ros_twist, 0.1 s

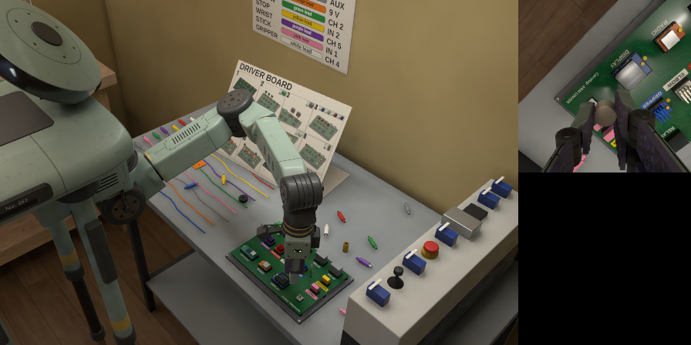R 423 -414 96, -1 1 -100, 70 71 0, 17. Base. Camera -127 -913 995, 51 58 -63, 74 -67 0

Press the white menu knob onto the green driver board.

twist: {linear: {x: -0.009, y: -0.047, z: -0.083}, angular: {x: 0.05, y: -0.04, z: -0.03}}
gripper: {position: 0.009}
cmd_vel: {linear: {x: 0.000, y: 0.000}, angular: {z: 0.00}}
